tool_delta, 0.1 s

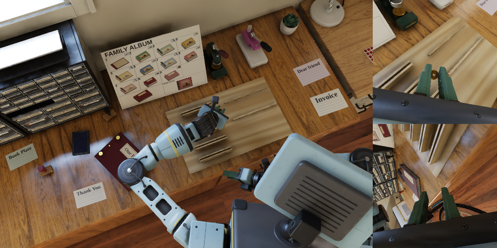R 164 1312 236, -73 62 27, 59 78 -22, 26. L 142 1312 513, 39 71 58, 83 1 -56, 14. Base. Camera 1435, 0 95 32, 100 0 0

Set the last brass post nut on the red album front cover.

R500500500 L500500500500500500486 B496521505
